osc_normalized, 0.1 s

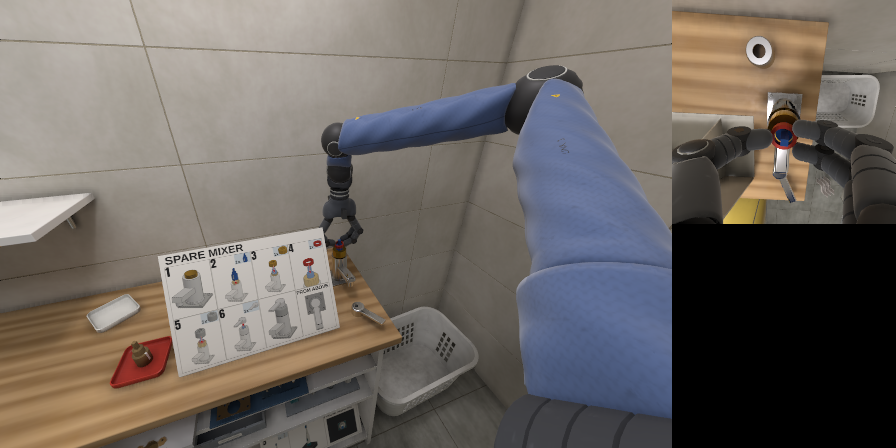R 752 -404 151, 1 0 -100, -17 -99 0, 23, tips 0 -25 159, 15 19 160, -15 21 160. Base. Camera 135 -51 615, 77 -43 -48, -49 -87 0

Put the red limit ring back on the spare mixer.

[-0.001, 0.003, -0.025, 0.000, 0.000, 0.000, 0.89, 0.000, 0.000, 0.000, 0.000, 0.000, 0.000, 0.000, 0.000, 0.000, 0.000, 0.000, 0.000]
